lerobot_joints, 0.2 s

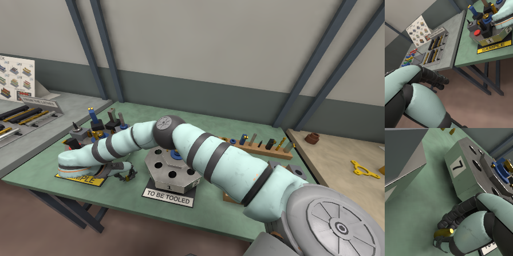R joints 100 13 -100 63 -134 127 -64, 509 -36 866, 0 0 -100, -5 -100 0, 10, tips 13 26 105, 20 48 106, 5 50 105. L joints 141 127 -78 141 152 -118 86, 270 330 1201, 0 0 -100, -100 0 0, 81, tips 13 10 103, 18 -89 104, 3 -90 105. Torso joints 232. Base. Head -36 31. Camera 140 -50 1369, 62 -50 -61, -58 -81 8
{"right_j1.pos": 99.9, "right_j2.pos": 13.0, "right_j3.pos": -99.9, "right_j4.pos": 63.0, "right_j5.pos": -133.8, "right_j6.pos": 126.6, "right_j7.pos": -63.6, "right_grip.pos": 13, "right_thumb_x.pos": 13.0, "right_thumb_y.pos": 26.1, "right_thumb_z.pos": 104.6, "right_index_x.pos": 20.0, "right_index_y.pos": 48.3, "right_index_z.pos": 105.6, "right_middle_x.pos": 5.4, "right_middle_y.pos": 49.9, "right_middle_z.pos": 105.4, "left_j1.pos": 141.4, "left_j2.pos": 127.1, "left_j3.pos": -77.6, "left_j4.pos": 140.8, "left_j5.pos": 152.4, "left_j6.pos": -117.8, "left_j7.pos": 85.6, "left_grip.pos": 100, "left_thumb_x.pos": 12.7, "left_thumb_y.pos": 10.3, "left_thumb_z.pos": 103.3, "left_index_x.pos": 17.8, "left_index_y.pos": -89.0, "left_index_z.pos": 104.3, "left_middle_x.pos": 3.4, "left_middle_y.pos": -89.5, "left_middle_z.pos": 105.3, "t1.pos": 231.5, "forward.pos": 0.0, "left.pos": 0.0, "turn_left.pos": 0.0, "pan.pos": -35.7, "tilt.pos": 31.1}

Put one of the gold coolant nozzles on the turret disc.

{"right_j1.pos": 99.9, "right_j2.pos": 13.0, "right_j3.pos": -99.9, "right_j4.pos": 63.0, "right_j5.pos": -133.8, "right_j6.pos": 126.6, "right_j7.pos": -63.5, "right_grip.pos": 0, "right_thumb_x.pos": 13.5, "right_thumb_y.pos": 32.7, "right_thumb_z.pos": 102.6, "right_index_x.pos": 19.3, "right_index_y.pos": 46.5, "right_index_z.pos": 104.8, "right_middle_x.pos": 5.2, "right_middle_y.pos": 47.2, "right_middle_z.pos": 104.0, "left_j1.pos": 141.4, "left_j2.pos": 127.1, "left_j3.pos": -77.6, "left_j4.pos": 140.8, "left_j5.pos": 152.4, "left_j6.pos": -117.8, "left_j7.pos": 85.6, "left_grip.pos": 100, "left_thumb_x.pos": 12.7, "left_thumb_y.pos": 10.3, "left_thumb_z.pos": 103.3, "left_index_x.pos": 17.8, "left_index_y.pos": -89.0, "left_index_z.pos": 104.3, "left_middle_x.pos": 3.4, "left_middle_y.pos": -89.5, "left_middle_z.pos": 105.3, "t1.pos": 231.5, "forward.pos": -0.1, "left.pos": 0.1, "turn_left.pos": 0.0, "pan.pos": -35.7, "tilt.pos": 31.1}
